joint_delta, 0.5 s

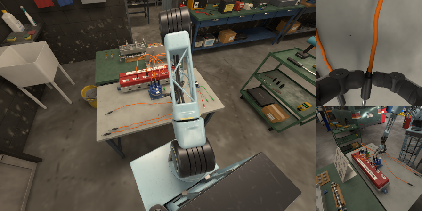R joints 16 49 -14 119 -134 -10 136, 559 -283 61, 6 -9 -99, 90 -42 10, 7, tips 0 -17 156, 30 108 169, 0 13 159, -30 108 170. Torso joints 632. Base. Camera 5 170 974, 53 -27 -81, -45 -89 0

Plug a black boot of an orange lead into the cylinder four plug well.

R451393402459554276662493t500517490i500488506m500472481r500491506
